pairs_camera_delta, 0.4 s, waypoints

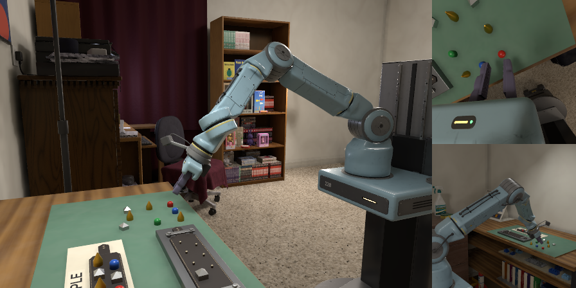R -100 112 849, -55 83 9, -7 -15 99, 24. Base. Camera 1095, 0 -99 -17

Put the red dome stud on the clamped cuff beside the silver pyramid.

position x=-18 y=+38 z=+9 rotation rx=+0.0 ry=+0.5 rz=+0.1
